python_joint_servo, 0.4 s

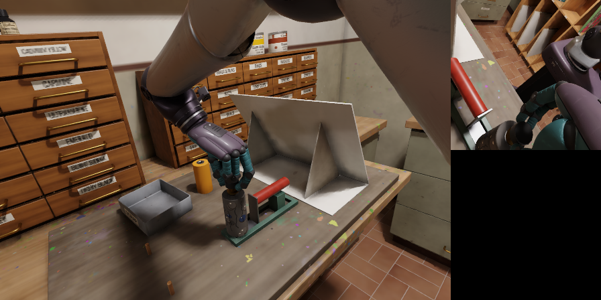R joints -37 43 -40 73 8 106 149, 495 58 1026, 0 0 -100, -89 -46 0, 25, tips 15 25 124, 24 66 125, 7 65 125, -10 40 66, -21 39 60. Torso joints 658. Base. Camera 164 295 1266, 76 -53 -38, -61 -79 -11
arm.servo_j([-0.640, 0.746, -0.703, 1.269, 0.146, 1.850, 2.604])
arm.gripper.move(0.025)
arm.move_thumb(0.015, 0.025, 0.124)
arm.move_index(0.024, 0.066, 0.125)
arm.move_middle(0.007, 0.065, 0.125)
arm.move_ring(-0.010, 0.040, 0.066)
arm.move_little(-0.021, 0.039, 0.060)
torso.move(0.658)
base.move(0.000, 0.000, 0.000)

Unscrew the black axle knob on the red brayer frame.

arm.servo_j([-0.751, 0.637, -0.652, 1.421, -0.121, 1.618, 2.264])
arm.gripper.move(0.008)
arm.move_thumb(0.016, 0.038, 0.121)
arm.move_index(0.023, 0.060, 0.124)
arm.move_middle(0.006, 0.059, 0.123)
arm.move_ring(-0.010, 0.040, 0.060)
arm.move_little(-0.020, 0.039, 0.054)
